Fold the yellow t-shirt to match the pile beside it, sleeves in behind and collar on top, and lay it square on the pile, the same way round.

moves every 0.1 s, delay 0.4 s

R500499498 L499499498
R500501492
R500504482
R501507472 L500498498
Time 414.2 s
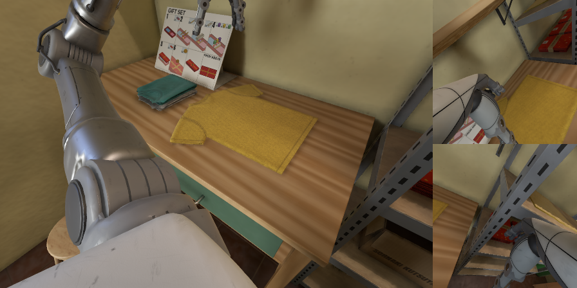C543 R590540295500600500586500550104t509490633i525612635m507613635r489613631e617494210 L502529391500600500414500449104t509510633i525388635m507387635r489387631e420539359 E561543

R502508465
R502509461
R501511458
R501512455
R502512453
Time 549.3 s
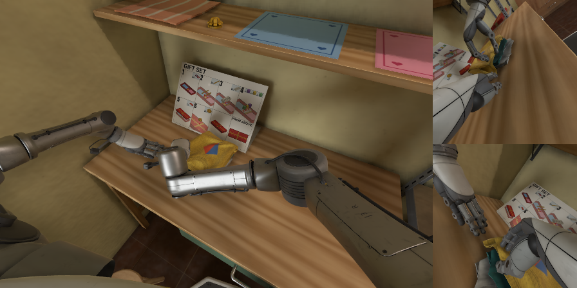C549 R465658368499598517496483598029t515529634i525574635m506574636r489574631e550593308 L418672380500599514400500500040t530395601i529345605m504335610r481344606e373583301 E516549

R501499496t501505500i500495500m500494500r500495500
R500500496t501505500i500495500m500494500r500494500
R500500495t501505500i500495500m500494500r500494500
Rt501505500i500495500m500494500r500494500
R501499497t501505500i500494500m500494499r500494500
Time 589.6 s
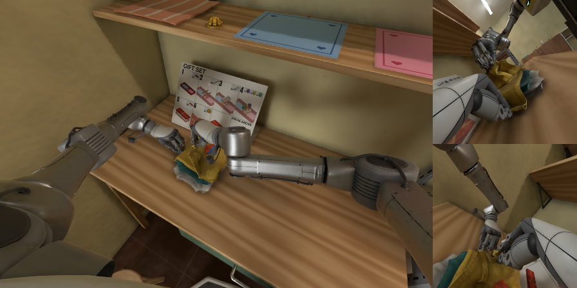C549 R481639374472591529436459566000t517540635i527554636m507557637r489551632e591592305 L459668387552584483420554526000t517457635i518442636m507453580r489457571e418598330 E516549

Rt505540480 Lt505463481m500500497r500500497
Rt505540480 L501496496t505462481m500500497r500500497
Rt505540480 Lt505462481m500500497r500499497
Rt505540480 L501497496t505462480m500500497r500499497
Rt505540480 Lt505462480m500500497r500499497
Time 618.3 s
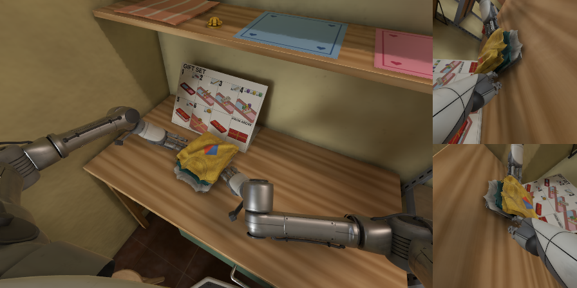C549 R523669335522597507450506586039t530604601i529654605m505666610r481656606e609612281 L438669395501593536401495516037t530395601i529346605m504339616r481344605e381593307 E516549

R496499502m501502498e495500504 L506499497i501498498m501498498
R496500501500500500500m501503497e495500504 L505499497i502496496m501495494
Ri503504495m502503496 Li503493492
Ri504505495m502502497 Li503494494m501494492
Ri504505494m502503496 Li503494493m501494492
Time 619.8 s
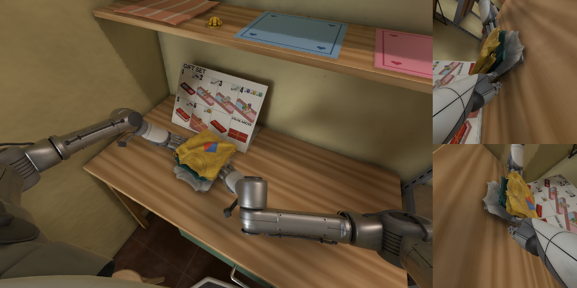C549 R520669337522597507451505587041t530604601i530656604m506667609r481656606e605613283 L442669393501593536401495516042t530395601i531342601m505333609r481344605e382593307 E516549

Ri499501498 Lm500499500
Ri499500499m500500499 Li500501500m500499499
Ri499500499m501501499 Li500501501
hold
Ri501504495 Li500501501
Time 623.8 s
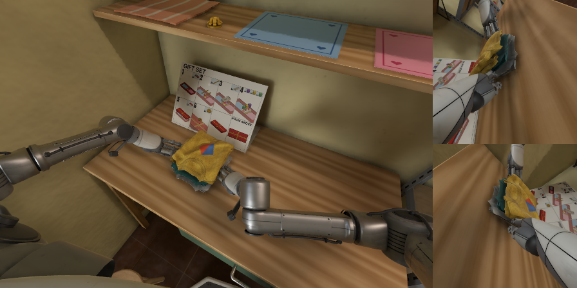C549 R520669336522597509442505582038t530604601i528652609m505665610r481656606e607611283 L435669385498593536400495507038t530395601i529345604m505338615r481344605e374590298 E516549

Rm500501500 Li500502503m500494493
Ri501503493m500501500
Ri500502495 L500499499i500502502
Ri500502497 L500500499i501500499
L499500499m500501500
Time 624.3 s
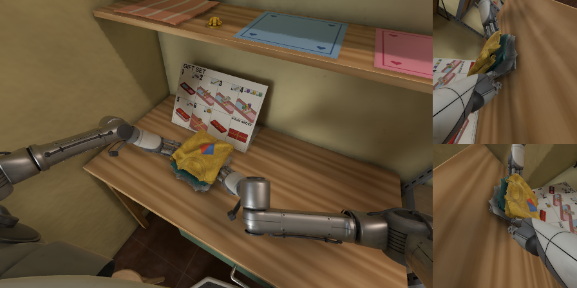C549 R520669336522597509442506581039t530604601i529654606m505665610r481656606e607611283 L436669385498593536400495507038t530395601i529342600m505341618r481344605e374590298 E516549

L499499500i500500499
Ri500501500 L499499500
R501499499 L499498500i500501501m500494493
L499498500i500501501
R501499498i500499503 L498498500
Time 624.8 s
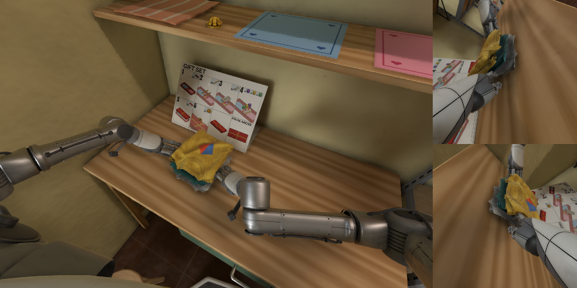C549 R520669336522597509442506581040t530604601i529656600m505666610r481656606e607611283 L435669385498593536400495507038t530395601i529345604m505338614r481344605e374590298 E516549

R502500498i500498504 Li499501501
R502500498 L498499500i499500501m500501500
R502499498
R503499498 L498498500
R504499497 L498498500i500498498m500494493
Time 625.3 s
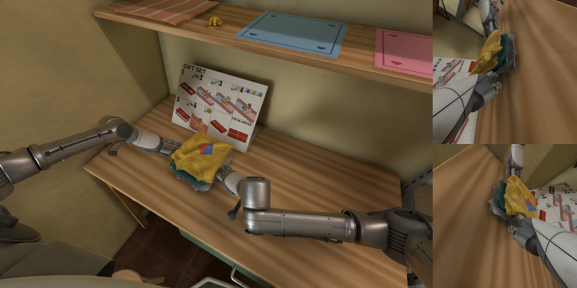C549 R520669336522597509442505581041t530604601i529657601m505666610r481656606e607611283 L434669385498593536400495507037t530395601i529347606m505337614r481344605e374590298 E516549

R504499497 L497498501i500497497
R505499496 L497497501i500497496
R507498495 L496496502i500497497
R509497494 L494496503i500499499m500501500
R510497493 L492496503i500501501
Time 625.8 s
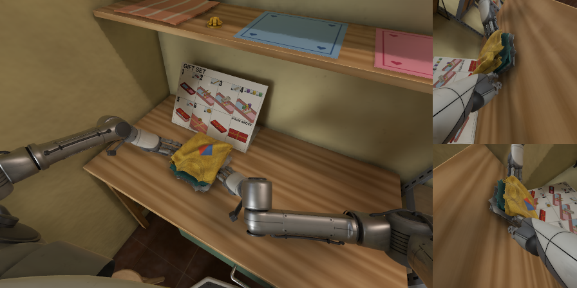C549 R521669336522597509442505581040t530604601i529654605m505666610r481656606e609611282 L433669386497593536400495507035t530395601i528347607m505341618r481344605e374590298 E516549

R511497493 L492497503i500501501
R511497493 L493497503i500501501m500494493
hold
hold
L500499499
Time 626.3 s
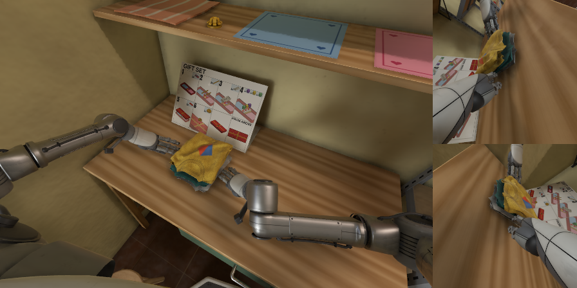C549 R524668334522597509442505581040t530604601i529654605m505666610r481656606e612610280 L430668388498593536400495507037t530395601i529344604m505340617r481344605e373589299 E516549

Lm500501500
R502498498501501501500 L499497499500499500500
R505496495502502502500e506498496 L495492499498496500500
R508493493503502503500e509498493 L490486498497494499500m500495493
R509490491503503503500 L488481496497493498500
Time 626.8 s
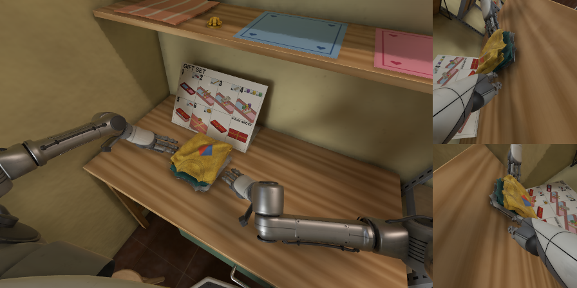C549 R527668332522597509442505581040t530604601i529654605m505666610r481656606e615610279 L428667389498593536400495507039t530395601i529345605m505336613r481344605e373589299 E516549

R508488489503504503500 L487479493496492498500
R507485488504504504500 L487476491495490498500
R507483488505504504500 L487475489495489498500
R506482488505505504500 L488474486494489498500
R504482488505505504500 L489474483494489498500m500501500
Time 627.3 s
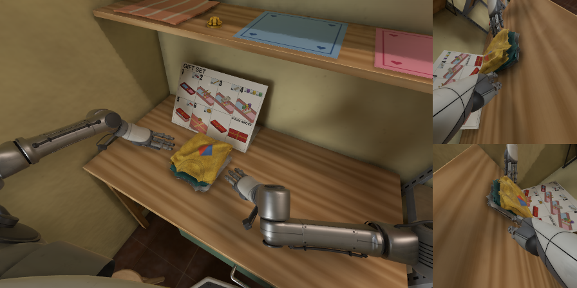C549 R529665330518598512444501583040t530604601i529654605m505666610r481656606e618609275 L424663388496594533400496499037t530395601i529345605m505339615r481344605e371585297 E516549

R503481489505505505500 L489475481494489498500m500497496e487470489
R503481489505504505500 L490476480494489498500m500496495
R502481490505504504500 L491478479494489498500
R501482491505504504500 L493481478495490498500
R501482492504504504500e501503495 L494484478495491498500
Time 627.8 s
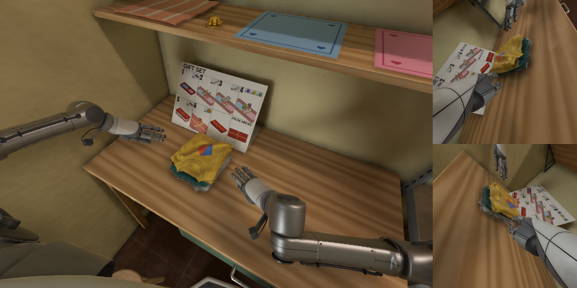C549 R532657325512598518452490587040t530604601i529654605m505666610r481656606e623612267 L418650382495597523402499480038t530395601i529345605m505338615r481344605e363573291 E516549

R501484493504504503500e501502497 L495487479495492498500m500501500
R501487494503503502500 L497491481496493499500m500497496
R501490496502502502500 L498494485497495499500m500496495
R501494498 L499497491
R501498499501501500500 L500498496
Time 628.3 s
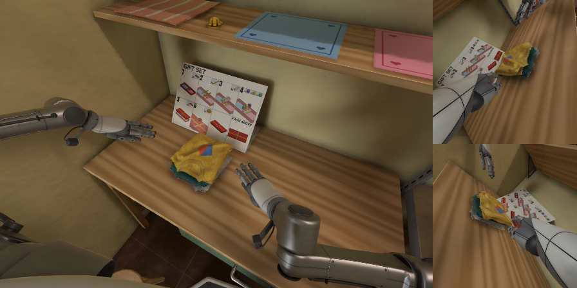C549 R533647321505596526460478589040t530604601i529654605m505666610r481656606e625614261 L413640371495599513407500462038t530395601i529345605m505338615r481344605e358557284 E516549

hold
hold
Lt500501501i500501501m500501500
Lt496515514i499508509m500506505r500501502
Lt489549532i498522520m501514511r502510510
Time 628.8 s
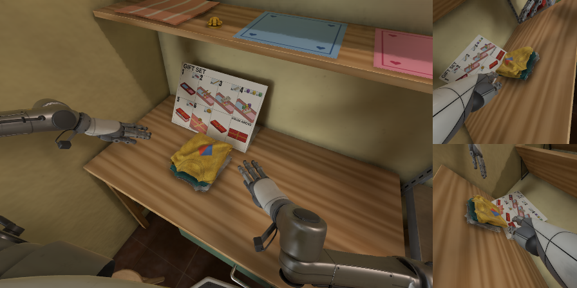C549 R533643320503596529464474589040t530604601i529654605m505666610r481656606e625615260 L412638365496600508411500455038t530395601i529345605m505338615r481344605e356549281 E516549

Lt483586534i497530524m501534516r505525519
Lt482597519i498530520m501535512r506533521
Lm501528506r505525513
Li499513506r503515506
Lt498515497m500507500r501511504
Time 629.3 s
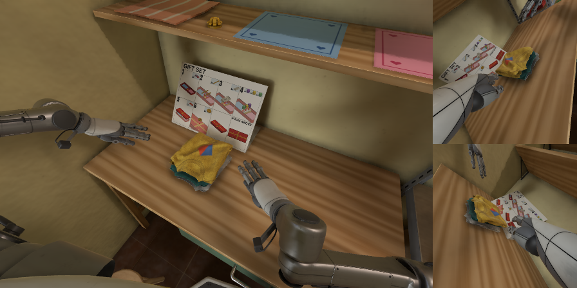C549 R533643320504596529464474590040t530604601i529654605m505666610r481656606e625615259 L412638365496600508410500455044t527410615i528353614m505347624r482346608e356549281 E516549

hold
Rt500499501i500499501
Rt496484515i499492509m500495504r500499501
Rt489449532i498483517m501480516r502490509
Rt483413534i496466526m501463522r504484514
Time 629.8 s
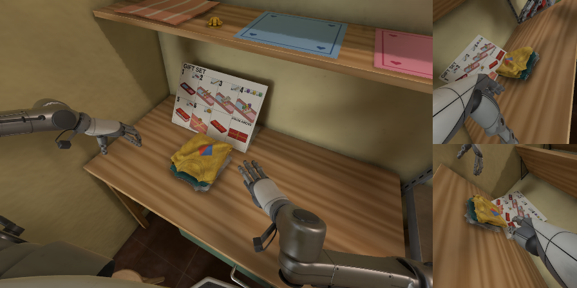C549 R533643320504596529464474590040t530604601i529654605m505666610r481656606e625615259 L412638365496600508410500455104t509507634i525386634m507384636r488381629e356549281 E516549

Rt482402518i497466522m502464518r506470521
Rm501467510r506469517
Rt494463495i499488505m501481504
Rm500489501r502486504
hold
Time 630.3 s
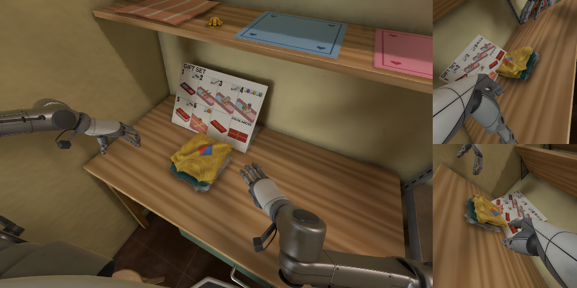C549 R533643320504596529464474590065t521561631i527638621m505647625r483647614e625615259 L412638365496600508410500455104t509510633i525389635m506387636r488386631e356549281 E516549

Rr500497501
hold
hold
hold
hold
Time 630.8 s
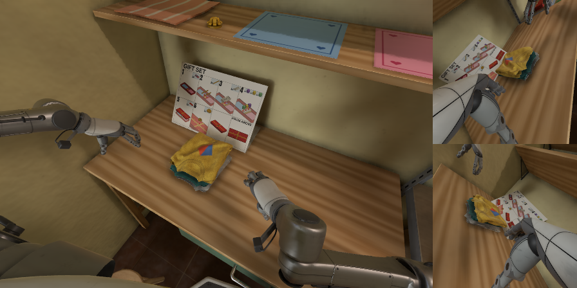C549 R533643320504596529464474590104t509490633i525612635m507613635r489614631e625615259 L412638365496600508410500455104t509510633i525389635m506387636r488386631e356549281 E516549

hold
hold
hold
hold
hold
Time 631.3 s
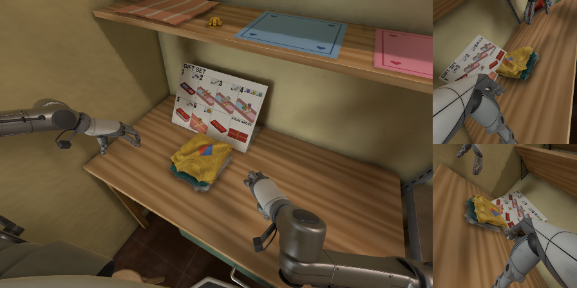C549 R533643320504596529464474590104t509490633i525612635m507612635r489613632e625615259 L412638365496600508410500455104t509510633i525389635m506387636r488386631e356549281 E516549

hold
hold
hold
hold
hold
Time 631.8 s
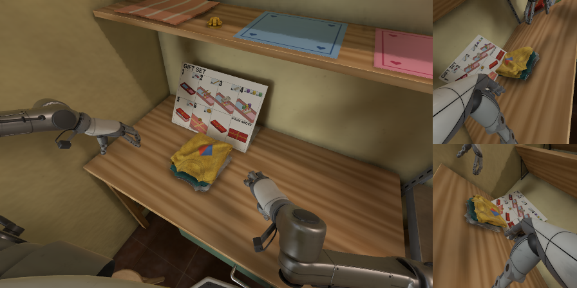C549 R533643320504596529464474590104t509490633i525612635m507612635r489613632e625615259 L412638365496600508410500455104t509510633i525389635m506387636r488386631e356549281 E516549

done
